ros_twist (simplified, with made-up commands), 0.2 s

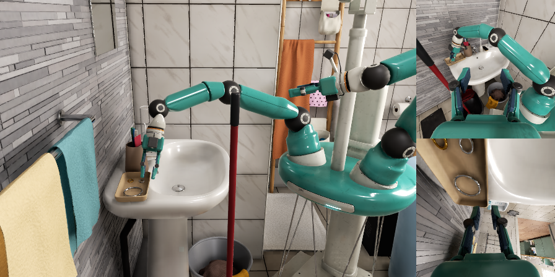R 693 -400 77, 42 23 -88, -73 66 -18, 24. L 336 -59 370, 17 -94 -30, -99 -17 -2, 63. Camera 1302 481 604, -67 -65 -35, -70 72 1

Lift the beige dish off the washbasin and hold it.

right_twist: {linear: {x: 0.003, y: -0.001, z: 0.000}, angular: {x: 0.00, y: 0.00, z: 0.00}}
right_gripper: {position: 0.024}
left_twist: {linear: {x: 0.000, y: 0.000, z: 0.000}, angular: {x: 0.00, y: 0.00, z: 0.00}}
left_gripper: {position: 0.063}
